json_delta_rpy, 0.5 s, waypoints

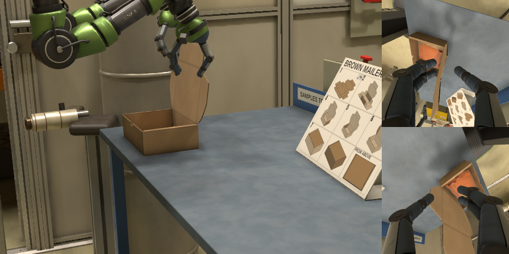R 474 -201 252, -2 22 -97, -81 56 15, 46, tips 0 -31 145, 12 31 146, -12 32 146. L 565 160 258, -13 -30 -94, 98 8 -16, 34, tips 0 26 146, 12 -25 147, -12 -25 147. Base. Camera -191 -1828 536, 37 90 -25, 92 -39 -4

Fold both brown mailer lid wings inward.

{"right": {"position": {"x": 46.9, "y": -1.3, "z": 17.7}, "rotation": {"roll": 5.0, "pitch": -2.4, "yaw": 18.2}, "grip": 0.25, "thumb": {"thumb_x": 0.0, "thumb_y": 6.7, "thumb_z": -0.1}, "index": {"index_x": 0.0, "index_y": -6.2, "index_z": -0.3}, "middle": {"middle_x": 0.0, "middle_y": -6.6, "middle_z": -0.4}}, "left": {"position": {"x": -0.1, "y": 0.0, "z": 0.0}, "thumb": {"thumb_x": 0.0, "thumb_y": 0.1, "thumb_z": 0.0}, "index": {"index_x": 0.0, "index_y": 0.6, "index_z": -0.1}, "middle": {"middle_x": 0.0, "middle_y": -0.1, "middle_z": 0.0}}, "base": {"forward": 0.0, "left": 0.1, "turn_left": 0.0}}
